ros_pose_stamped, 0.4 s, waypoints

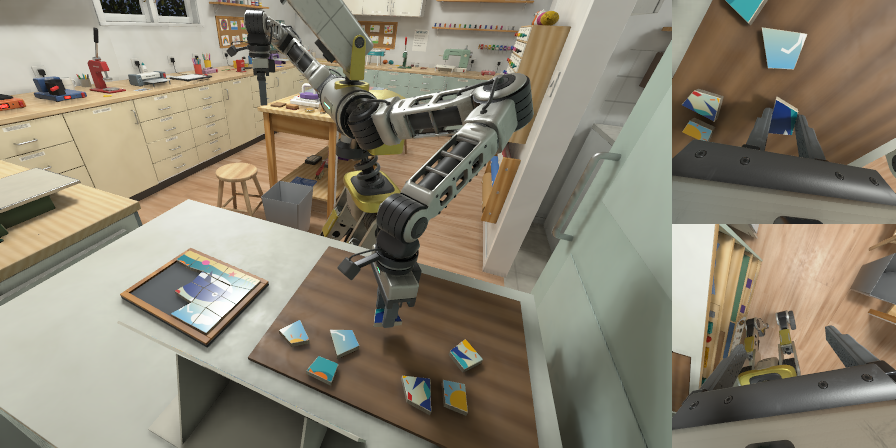R 298 -167 296, 0 0 -100, 0 -100 0, 110. L 115 586 63, 0 1 -100, -8 -100 -1, 33. Base. Camera 306 934 510, -21 -81 -55, -97 22 4
right_pose: {position: {x: 0.2976, y: -0.1668, z: 0.2959}, orientation: {x: -1.000, y: 0.000, z: 0.000, w: 0.000}}
right_gripper: {position: 0.1100}
left_pose: {position: {x: 0.1148, y: 0.5860, z: 0.0628}, orientation: {x: -0.999, y: 0.039, z: 0.001, w: 0.003}}
left_gripper: {position: 0.0330}
base: {forward: 0.0000, left: 0.0000, turn_left: 0.000}

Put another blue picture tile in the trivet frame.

right_pose: {position: {x: 0.2978, y: -0.1667, z: 0.2962}, orientation: {x: -1.000, y: 0.000, z: 0.000, w: 0.000}}
left_pose: {position: {x: 0.2582, y: 0.5035, z: 0.0631}, orientation: {x: -0.991, y: 0.137, z: 0.002, w: 0.002}}
left_gripper: {position: 0.0272}
